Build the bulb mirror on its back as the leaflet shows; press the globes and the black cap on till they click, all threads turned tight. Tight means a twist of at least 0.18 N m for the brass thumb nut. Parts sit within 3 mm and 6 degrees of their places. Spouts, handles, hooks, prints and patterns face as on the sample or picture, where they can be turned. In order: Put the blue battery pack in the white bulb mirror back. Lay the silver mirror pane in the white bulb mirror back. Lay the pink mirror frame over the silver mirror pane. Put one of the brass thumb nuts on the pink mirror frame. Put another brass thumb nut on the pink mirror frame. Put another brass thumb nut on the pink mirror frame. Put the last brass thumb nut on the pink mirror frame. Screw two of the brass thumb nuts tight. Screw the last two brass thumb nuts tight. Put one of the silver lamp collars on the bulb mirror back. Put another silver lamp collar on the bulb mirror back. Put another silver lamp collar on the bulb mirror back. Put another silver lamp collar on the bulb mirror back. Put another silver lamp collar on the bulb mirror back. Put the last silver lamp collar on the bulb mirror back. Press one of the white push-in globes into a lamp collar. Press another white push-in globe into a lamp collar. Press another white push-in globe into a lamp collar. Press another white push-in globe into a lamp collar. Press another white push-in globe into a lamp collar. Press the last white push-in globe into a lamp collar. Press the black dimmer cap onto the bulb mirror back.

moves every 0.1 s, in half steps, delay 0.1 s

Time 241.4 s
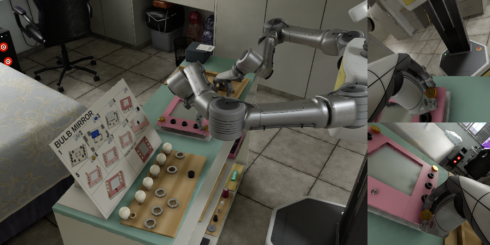C536 R542717595500600501409500541021t515531634i526569635m506568635r488547560e613664660 L523717541499600499406499466022t515470634i526433636m507431635r489453560e532649458

R504498500498396499500t500498500m500503499 L503500497502396501500t500502500i500497500m500497500
R504498502498396499500 L502498496502396501500i500498500e527458425
R502498501497404501500m500501500 L502498496504404502500i500499500
R499498502496416500500 L503496499504416502500t500499500i500498500m500499500r500502504
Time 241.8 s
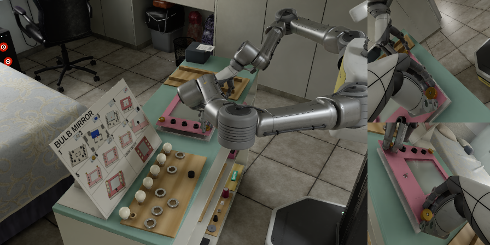C536 R543717595501600502405502468026t515530634i526572635m506571634r488547560e625655669 L523717541500600498454498411027t515472634i526430636m507428635r489453560e537643441

R501500503496422498500m500500501r500498505e483430488 L506498501504422500500r500503507
R498498504498422499500m501501500r501497507 L506500501503422499500i500498500r500503507
R497496501500420500500i500501500r501497507e470506484 L507500499502418501500r500501506
R501496498500412500500r500499505e461552480 L504498500501412503500r500501505
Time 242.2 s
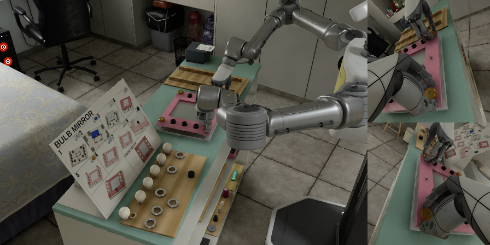C536 R543717596500600501439501421026t515529634i526572635m506572635r489545564e624642668 L523717541501600499511499401027t515471634i526428636m507428635r489456566e540639434

R503500497499402497500 L504498502503404503500
R503498497499396497500r500500502 L501500503501398503500
R502494496499396497500 L499496502501394503500
R503500497500396496500e417524432 L502498501499394502500
